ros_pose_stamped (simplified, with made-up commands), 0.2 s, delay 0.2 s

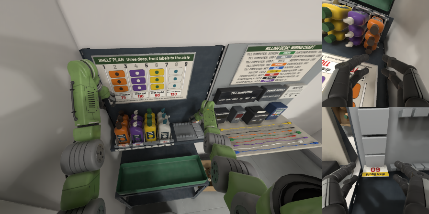R 713 -388 975, 29 1 -96, -1 100 1, 89, tips 18 -53 147, 18 53 147, -18 53 147, -18 -53 147. L 638 248 1295, 36 3 -93, -27 96 -7, 29, tips 19 23 147, 18 -23 147, -18 -23 147, -18 23 147. Base. Camera 120 -10 1693, 75 -8 -65, -11 -99 0
right_pose: {position: {x: 0.7134, y: -0.3881, z: 0.9749}, orientation: {x: -0.003, y: 0.989, z: 0.003, w: 0.145}}
right_gripper: {position: 0.0895}
right_thumb: {thumb_x: 0.0182, thumb_y: -0.0528, thumb_z: 0.1467}
right_index: {index_x: 0.0184, index_y: 0.0526, index_z: 0.1467}
right_middle: {middle_x: -0.0184, middle_y: 0.0526, middle_z: 0.1467}
right_ring: {ring_x: -0.0184, ring_y: -0.0528, ring_z: 0.1467}
left_pose: {position: {x: 0.6383, y: 0.2478, z: 1.2949}, orientation: {x: -0.140, y: 0.973, z: -0.011, w: 0.183}}
left_gripper: {position: 0.0294}
left_thumb: {thumb_x: 0.0185, thumb_y: 0.0226, thumb_z: 0.1467}
left_index: {index_x: 0.0184, index_y: -0.0228, index_z: 0.1470}
left_middle: {middle_x: -0.0184, middle_y: -0.0232, middle_z: 0.1467}
left_ring: {ring_x: -0.0184, ring_y: 0.0232, ring_z: 0.1466}
base: {forward: 0.0000, left: 0.0000, turn_left: 0.000}

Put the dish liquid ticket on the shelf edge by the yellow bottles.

right_pose: {position: {x: 0.7143, y: -0.3873, z: 0.9624}, orientation: {x: -0.001, y: 0.989, z: 0.001, w: 0.146}}
right_gripper: {position: 0.0896}
right_thumb: {thumb_x: 0.0182, thumb_y: -0.0530, thumb_z: 0.1466}
right_index: {index_x: 0.0184, index_y: 0.0525, index_z: 0.1467}
right_middle: {middle_x: -0.0184, middle_y: 0.0523, middle_z: 0.1466}
right_ring: {ring_x: -0.0184, ring_y: -0.0531, ring_z: 0.1467}
left_pose: {position: {x: 0.6383, y: 0.2477, z: 1.2949}, orientation: {x: -0.140, y: 0.973, z: -0.012, w: 0.183}}
left_gripper: {position: 0.0293}
left_thumb: {thumb_x: 0.0185, thumb_y: 0.0225, thumb_z: 0.1462}
left_index: {index_x: 0.0184, index_y: -0.0227, index_z: 0.1470}
left_middle: {middle_x: -0.0184, middle_y: -0.0235, middle_z: 0.1466}
left_ring: {ring_x: -0.0184, ring_y: 0.0231, ring_z: 0.1466}
base: {forward: 0.0000, left: 0.0002, turn_left: 0.000}
